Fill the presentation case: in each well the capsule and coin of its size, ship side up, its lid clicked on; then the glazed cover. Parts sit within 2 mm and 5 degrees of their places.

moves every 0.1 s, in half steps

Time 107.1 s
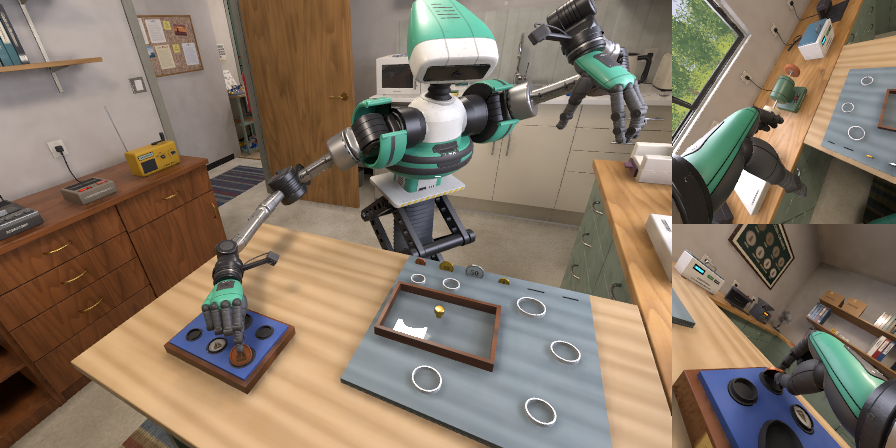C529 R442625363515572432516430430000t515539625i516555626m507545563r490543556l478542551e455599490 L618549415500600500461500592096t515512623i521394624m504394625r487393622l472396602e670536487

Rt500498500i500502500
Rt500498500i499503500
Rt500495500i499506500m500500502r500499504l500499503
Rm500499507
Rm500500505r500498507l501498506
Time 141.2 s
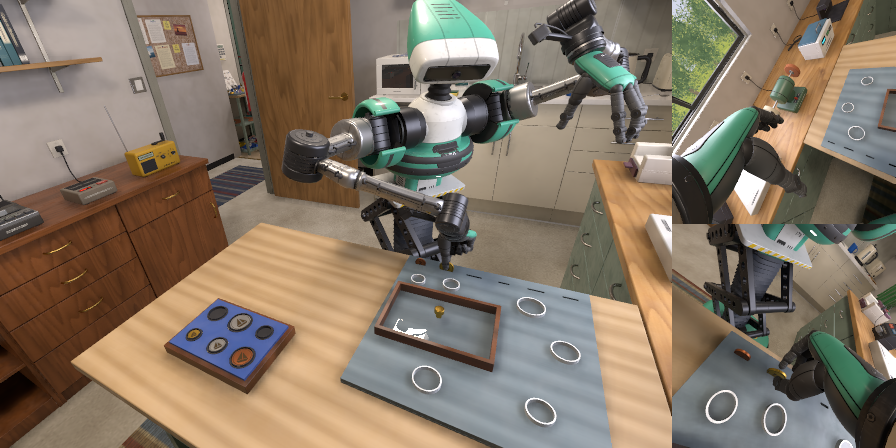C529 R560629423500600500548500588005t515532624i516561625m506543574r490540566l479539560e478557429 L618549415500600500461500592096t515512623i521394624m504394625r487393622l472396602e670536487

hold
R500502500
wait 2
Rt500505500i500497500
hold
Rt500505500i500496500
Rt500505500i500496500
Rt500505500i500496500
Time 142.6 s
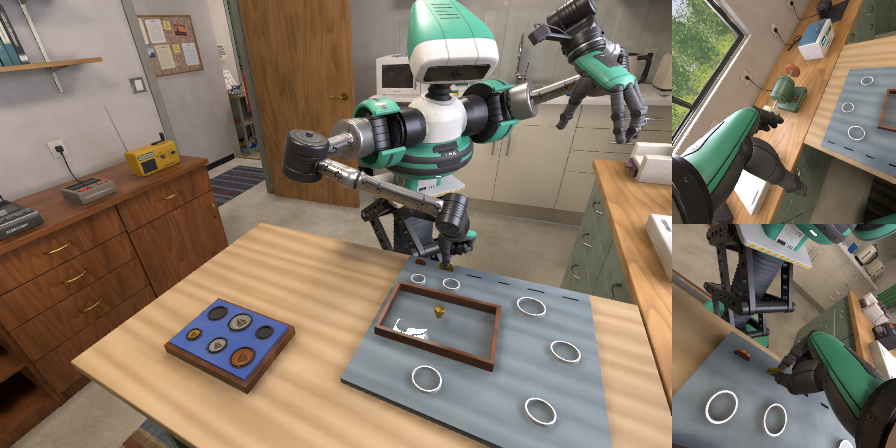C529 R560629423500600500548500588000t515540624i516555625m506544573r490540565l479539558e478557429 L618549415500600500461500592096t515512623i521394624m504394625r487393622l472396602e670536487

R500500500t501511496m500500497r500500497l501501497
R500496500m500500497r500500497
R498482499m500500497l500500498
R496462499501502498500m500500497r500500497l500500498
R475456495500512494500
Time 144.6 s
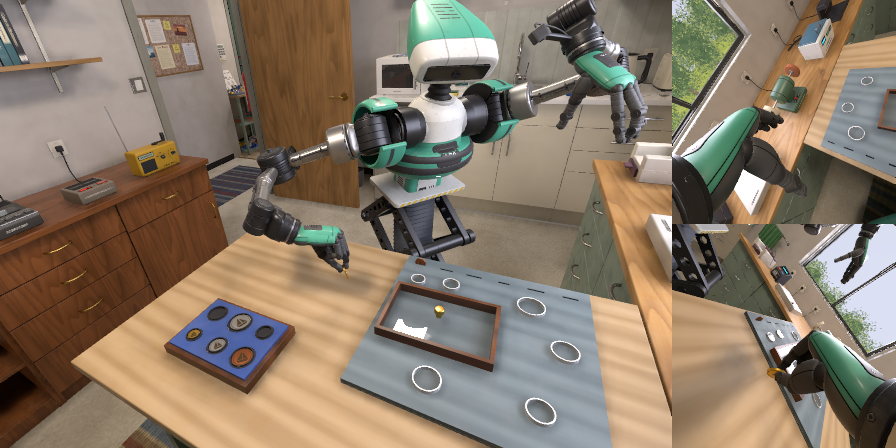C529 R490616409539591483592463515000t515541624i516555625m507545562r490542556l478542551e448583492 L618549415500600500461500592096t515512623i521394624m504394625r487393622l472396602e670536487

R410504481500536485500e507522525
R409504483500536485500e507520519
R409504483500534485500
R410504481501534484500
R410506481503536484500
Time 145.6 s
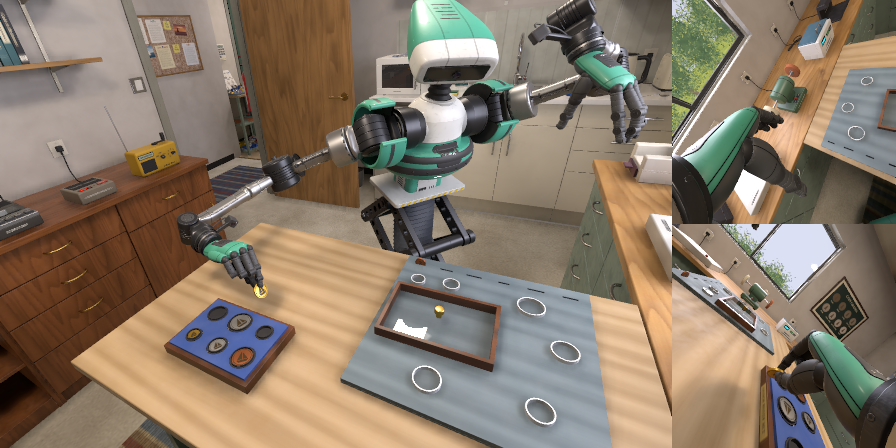C529 R442618399545578456567438459000t515541624i516555625m507545562r490542556l478542551e451590493 L618549415500600500461500592096t515512623i521394624m504394625r487393622l472396602e670536487

R412512480501534484500
R416514481502534486500
R427516485501530488500
R443518487501524490500
R465516492502516494500
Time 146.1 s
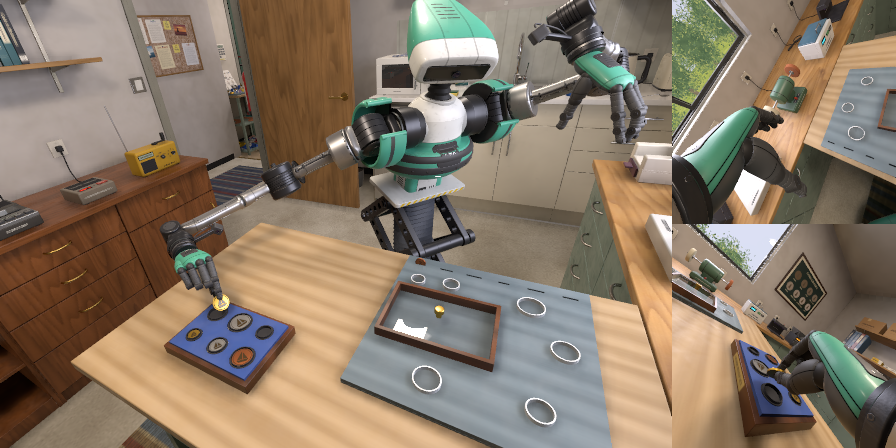C529 R423621395542572445546431444000t515541624i516555625m507545562r490542556l478542551e452592484 L618549415500600500461500592096t515512623i521394624m504394625r487393622l472396602e670536487

R485508495501508498500
hold
Rt503511496r499501499
hold
hold
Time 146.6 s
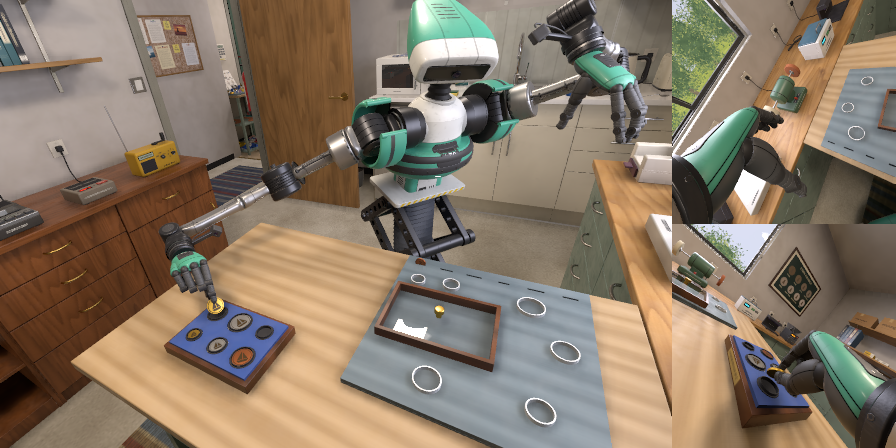C529 R420622395541572443541430442000t516541624i516555625m507545562r490543556l478542551e452592483 L618549415500600500461500592096t515512623i521394624m504394625r487393622l472396602e670536487

hold
hold
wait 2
R498510501
R497518503
R499518502
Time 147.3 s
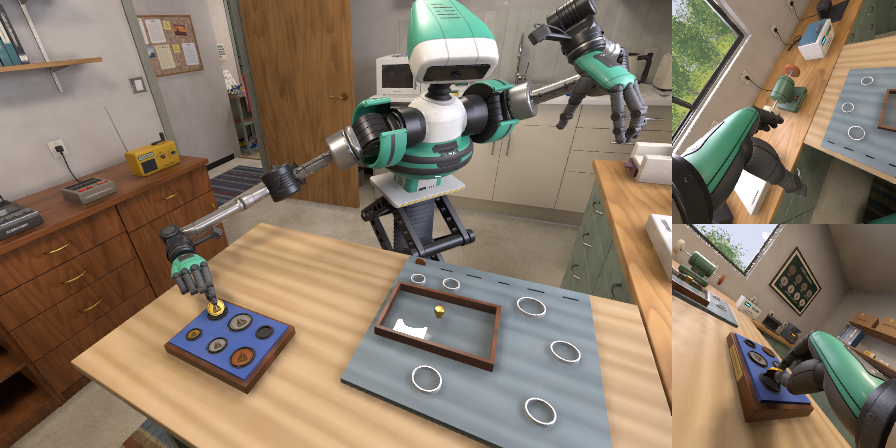C529 R419624395541572443542430442000t516541624i516555625m507545562r489543556l478542551e452592482 L618549415500600500461500592096t515512623i521394624m504394625r487393622l472396602e670536487

R500512500
R501508496
R504504493
hold
hold
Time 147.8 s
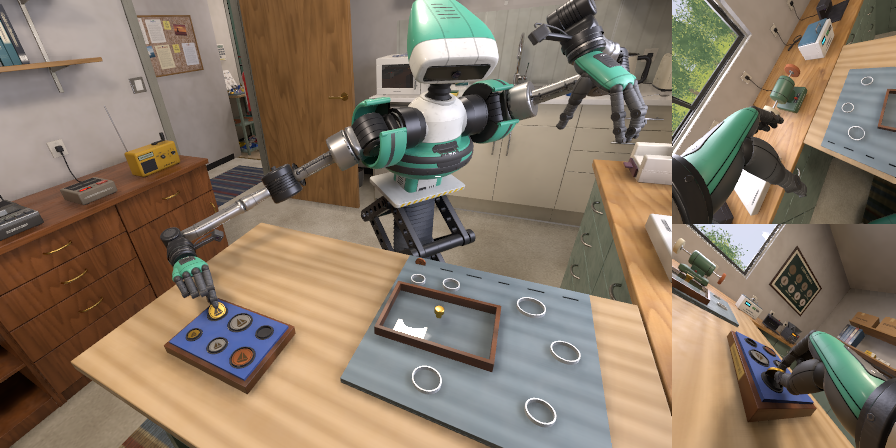C529 R420625394541572443542430442000t516541624i516555625m507545562r489543556l478542551e452593481 L618549415500600500461500592096t515512623i521394624m504394625r487393622l472396602e670536487

R500502500
hold
Rt501508497i501492497
Rt500503499i500497499
Rt500499500i500501500
Ri500502500
Rt500499500i500502500
Rt501498500i500502500
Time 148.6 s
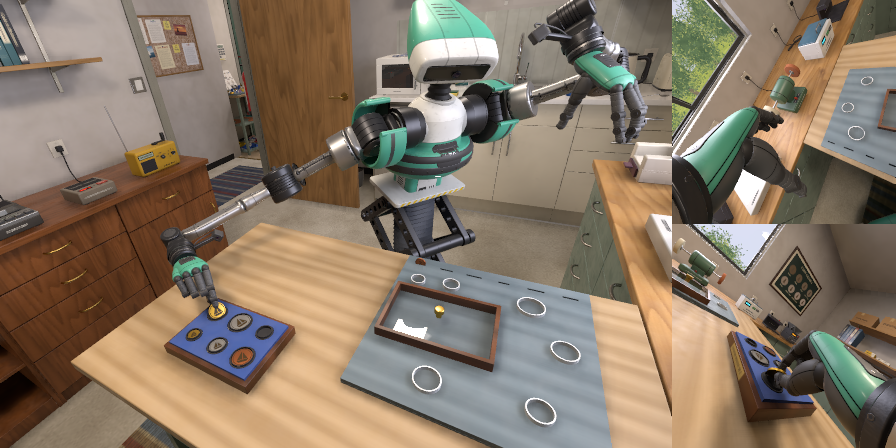C529 R420625394541572443542430442000t515539624i516557625m507545562r489543556l478542551e452593481 L618549415500600500461500592096t515512623i521394624m504394625r487393622l472396602e670536487

Rt500494500i499505500m500500502r500499501l500499501
Ri499504500r500499502l501497503
Rm500500505r500500505l500499504
Rm500499508r500499504l501498504
Rr500499507l501499505
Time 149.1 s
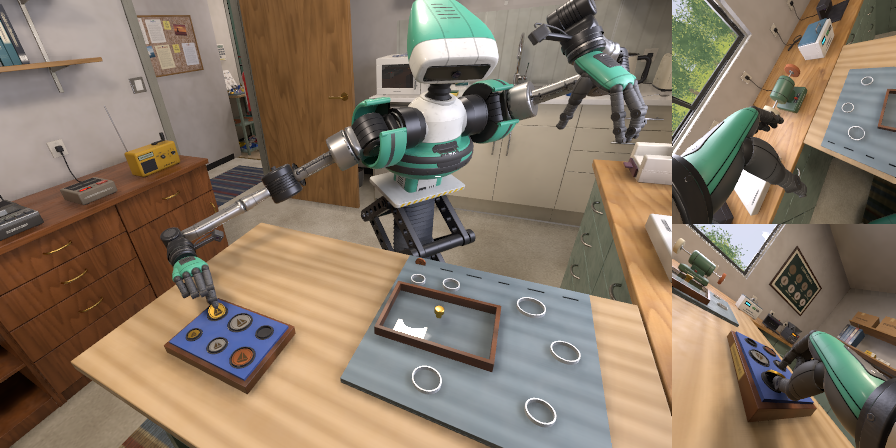C529 R420625394541572443542430442005t515533624i515561625m507544568r490542560l478540555e452593481 L618549415500600500461500592096t515512623i521394624m504394625r487393622l472396602e670536487

Rm500501504l501499504
R499500502m500500502r500499504
R499498502m500500502r500500502l500500502
R497496503
R496494505m499500502
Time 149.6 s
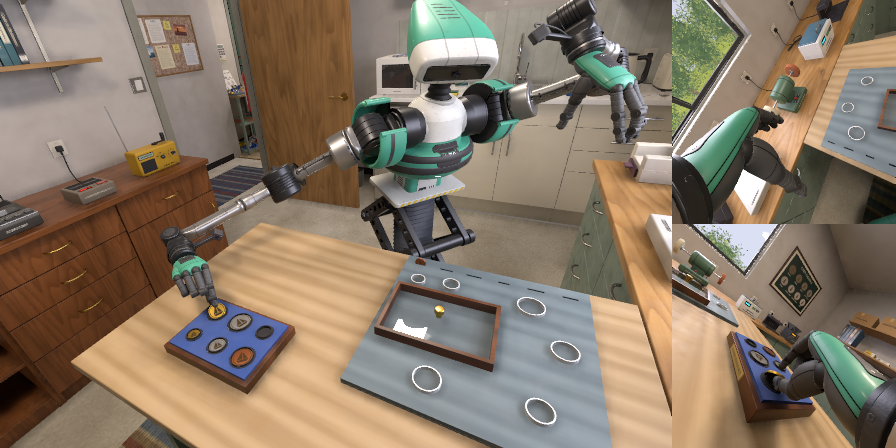C529 R420625394541572443542430442005t515533624i515561625m507544573r490540566l478539559e452593481 L618549415500600500461500592096t515512623i521394624m504394625r487393622l472396602e670536487

R493494508
R493494510
R492490512
R503480509499496502500e502502515
R519470508501492504500
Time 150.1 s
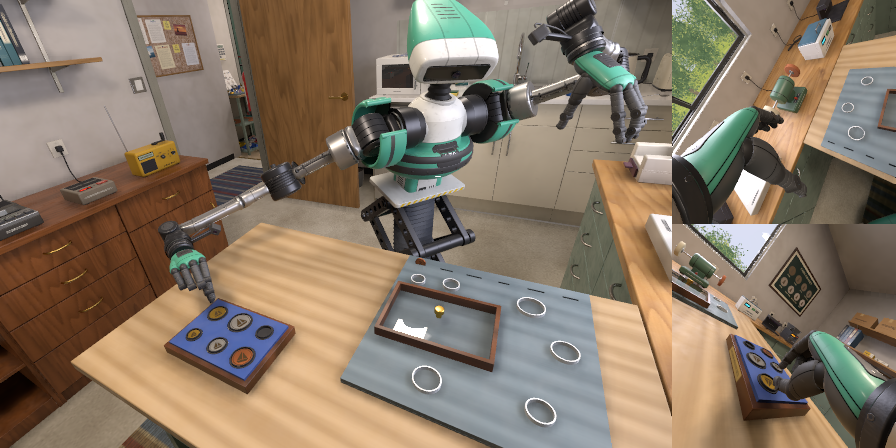C529 R418622397541572443542430442005t515533624i515561625m506544575r490541566l478539560e452592484 L618549415500600500461500592096t515512623i521394624m504394625r487393622l472396602e670536487

R544476513499480510500
R568488518498470514500
R579498521500466515500
R582500520500464515500
R582502520497464516500
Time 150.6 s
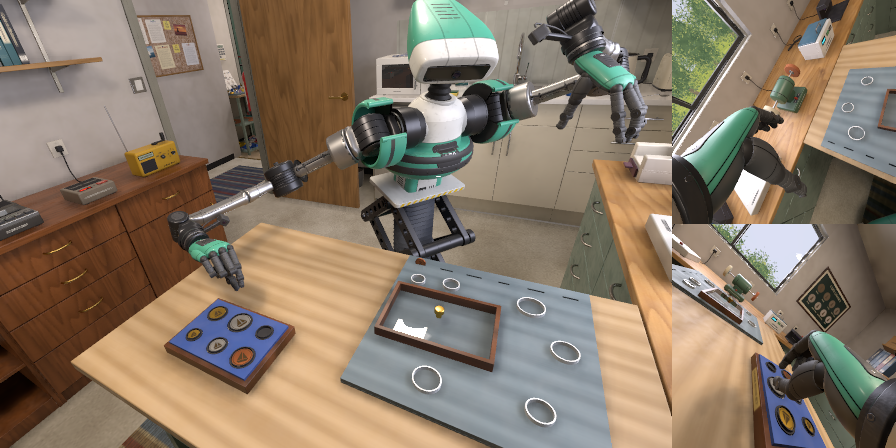C529 R436617401544577454564437456005t515533624i515561625m506544575r490541566l478539560e452594492 L618549415500600500461500592096t515512623i521394624m504394625r487393622l472396602e670536487

R582502520497464516500
R581502522500464515500
R581502522500464515500
R582502520500464515500e496486513
R584502521499464516500e493480510
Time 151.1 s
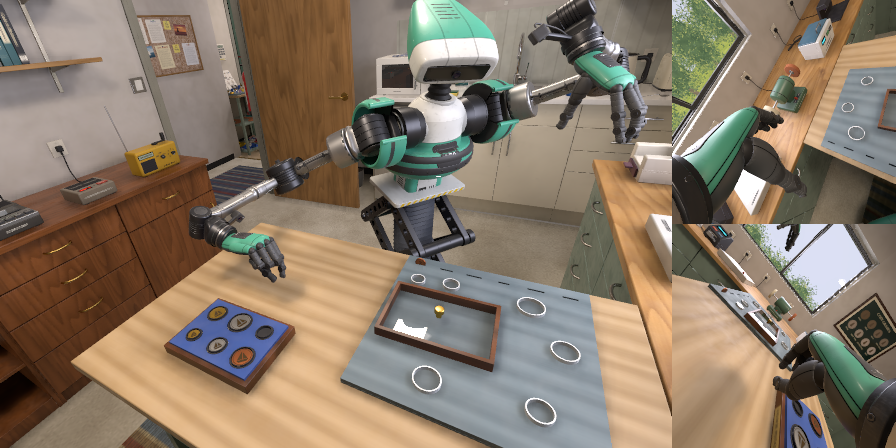C529 R457618407544584467583448480005t515533624i515561625m506544575r490541566l478539560e452593497 L618549415500600500461500592096t515512623i521394624m504394625r487393622l472396602e670536487

R584502521500464515500
R583502523500464515500
R583504523500464515500
R582504520499464516500
R582504520497464516500
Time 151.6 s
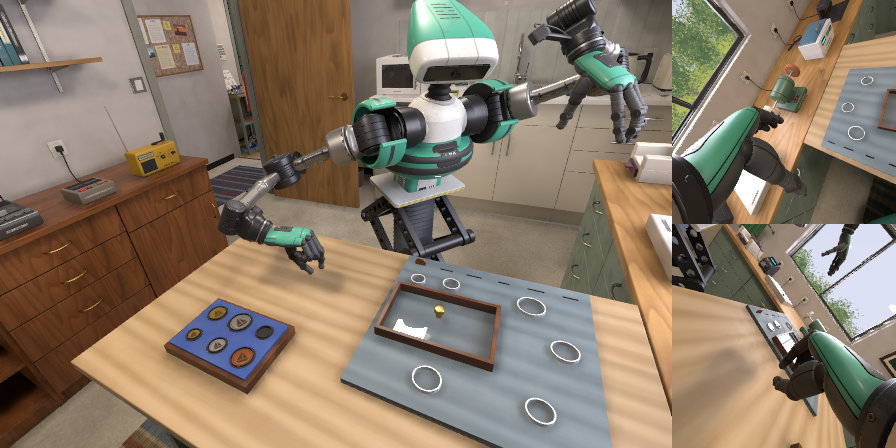C529 R477618413540589480592460506005t515533624i515561625m506544575r490541566l478539560e451589497 L618549415500600500461500592096t515512623i521394624m504394625r487393622l472396602e670536487

R582502520498464514500
R583504523500464515500e494490477
R583504523500466515500
R582504520500466515500
R581504522500466515500
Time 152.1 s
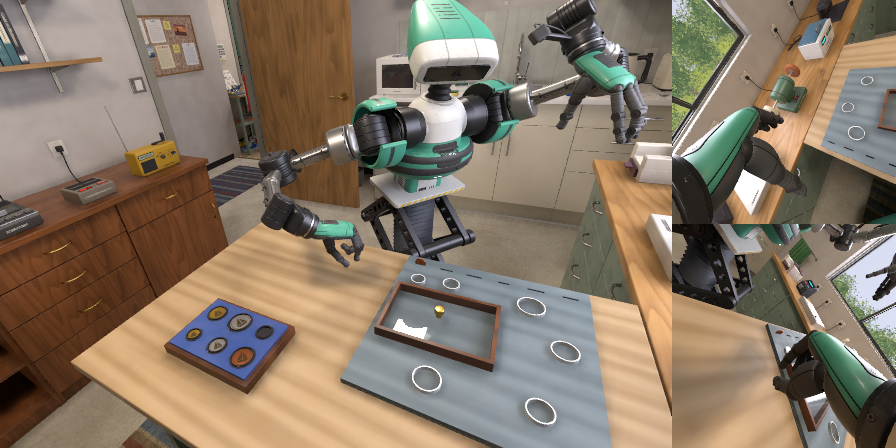C529 R501619419530595491589476539005t515533624i515561625m506544575r490541566l478539560e449585490 L618549415500600500461500592096t515512623i521394624m504394625r487393622l472396602e670536487

R581506522499466516500
R583506523499464516500e498472437
R584506521498464514500e505474426
R581506522498466514500
R581508522500466515500
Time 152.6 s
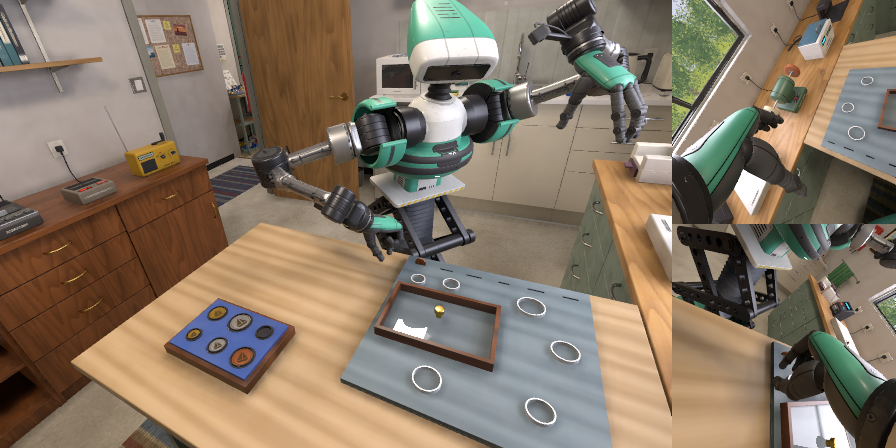C529 R522620424516599498574489566005t515533624i515561625m506544575r490541566l478539560e449576472 L618549415500600500461500592096t515512623i521394624m504394625r487393622l472396602e670535487

R581510524500466515500
R579512521498466514500
R577514521498468514500
R561516518499474512500e552464422
R544518513500480508500
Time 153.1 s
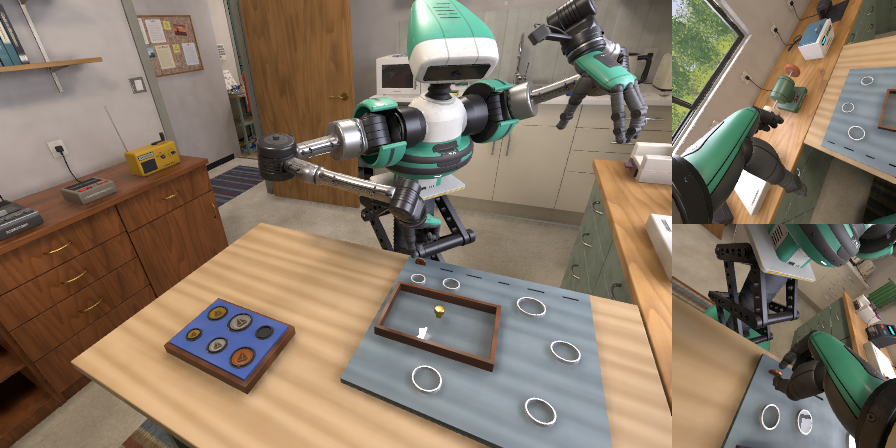C529 R540623430503600500554499584005t515533624i515561625m506544575r490541566l478539560e460562446 L618549415500600500461500592096t515512623i521394624m504394625r487393622l472396602e670536487

R523514507
R510506501500496500500
R502502501
hold
hold
